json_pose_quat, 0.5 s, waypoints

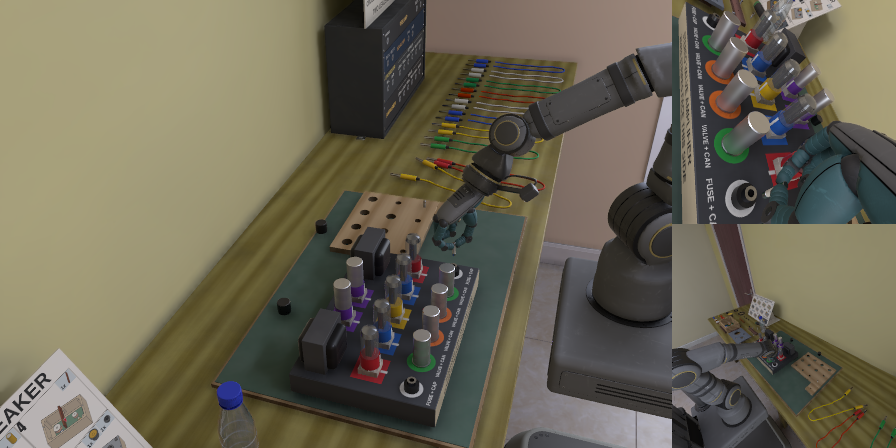R 362 65 103, 0 0 -100, 77 64 -1, 0, tips 14 30 90, 16 45 92, 5 37 56. Base. Camera 194 988 781, 32 -77 -55, -94 -35 -5
{"arm": {"position": [0.362, 0.065, 0.103], "rotation": [0.000, -0.425, -0.905, 0.003], "gripper": 0.000, "thumb": [0.014, 0.030, 0.090], "index": [0.016, 0.045, 0.092], "middle": [0.005, 0.037, 0.056]}, "base": [0.000, 0.000, 0.000]}

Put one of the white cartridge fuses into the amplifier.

{"arm": {"position": [0.361, 0.071, 0.095], "rotation": [0.001, -0.425, -0.905, 0.001], "thumb": [0.015, 0.032, 0.090], "index": [0.016, 0.042, 0.090]}}
